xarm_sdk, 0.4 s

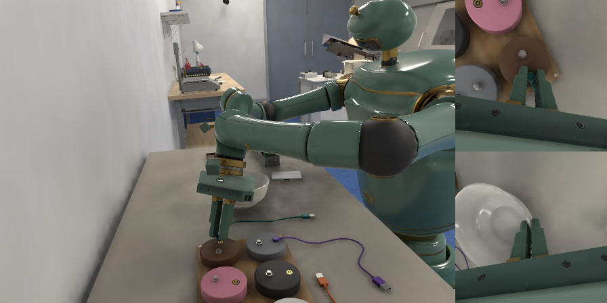R 575 22 68, 18 37 -91, 25 -91 -32, 4. L 629 276 55, 25 32 -91, 78 -63 -1, 13. Camera 641 867 419, -7 -95 -31, -99 10 -8
right.set_servo_cartesian([575.2, 21.5, 68.5, -160.9, -14.9, 10.3])
right.set_gripper_position(29)
left.set_servo_cartesian([629.4, 276.3, 54.9, -179.5, -24.2, 50.8])
left.set_gripper_position(99)

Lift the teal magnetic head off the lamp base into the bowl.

right.set_servo_cartesian([575.0, 21.4, 69.5, -160.5, -14.9, 10.2])
right.set_gripper_position(0)
left.set_servo_cartesian([598.4, 281.7, 108.8, -185.2, -22.9, 54.2])
left.set_gripper_position(0)
